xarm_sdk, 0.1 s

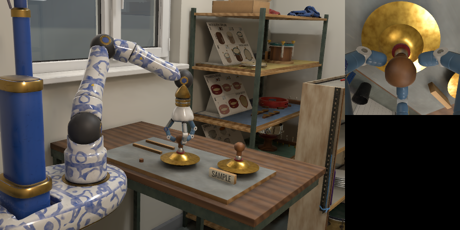R 464 -87 972, 0 -1 -100, 34 -94 0, 49, tips 0 -32 134, 28 16 134, -28 16 133. Base. Camera -712 -1019 1433, 75 62 -23, 65 -76 3
arm.set_servo_cartesian([463.6, -86.6, 971.6, 179.7, 0.4, 20.1])
arm.set_gripper_position(291)
arm.move_thumb(0.0, -32.1, 133.6)
arm.move_index(27.9, 15.9, 133.6)
arm.move_middle(-28.5, 16.1, 133.4)
base.move(0.0, 0.0, 0.0)

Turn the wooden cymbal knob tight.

arm.set_servo_cartesian([464.4, -86.1, 971.2, 180.0, 0.6, 48.2])
arm.set_gripper_position(294)
arm.move_thumb(0.0, -32.1, 133.5)
arm.move_index(28.1, 15.7, 133.7)
arm.move_middle(-28.1, 15.8, 133.4)
